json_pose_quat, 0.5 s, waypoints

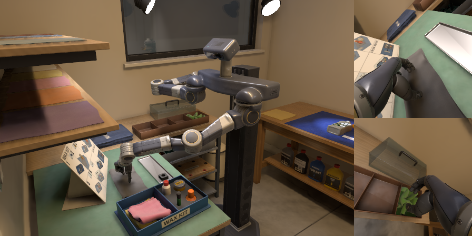R -121 -571 1005, 0 0 -100, -28 -96 0, 36, tips 15 21 124, 24 72 125, 6 72 125, -10 40 66, -21 39 59. L 596 -119 830, 0 -3 -100, 7 100 -3, 66, tips 15 -6 124, 24 -87 126, 6 -87 125, -10 -40 66, -21 -39 60. Base. Camera 955 988 1576, -49 -80 -35, -85 53 -3
{"right": {"position": [-0.121, -0.571, 1.005], "rotation": [0.001, -0.990, 0.141, 0.002], "gripper": 0.036, "thumb": [0.015, 0.021, 0.124], "index": [0.024, 0.072, 0.125], "middle": [0.006, 0.072, 0.125], "ring": [-0.010, 0.040, 0.066], "little": [-0.021, 0.039, 0.059]}, "left": {"position": [0.596, -0.119, 0.830], "rotation": [0.002, 0.037, 0.999, -0.014], "gripper": 0.066, "thumb": [0.015, -0.006, 0.124], "index": [0.024, -0.087, 0.126], "middle": [0.006, -0.087, 0.125], "ring": [-0.010, -0.040, 0.066], "little": [-0.021, -0.039, 0.060]}, "base": [0.000, 0.000, 0.000]}

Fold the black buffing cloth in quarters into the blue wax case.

{"right": {"position": [-0.121, -0.570, 1.005]}, "left": {"position": [0.597, -0.120, 0.816], "rotation": [0.002, 0.036, 0.999, -0.014], "gripper": 0.065, "thumb": [0.015, -0.007, 0.124], "ring": [-0.010, -0.040, 0.065]}, "base": [0.000, 0.000, 0.001]}
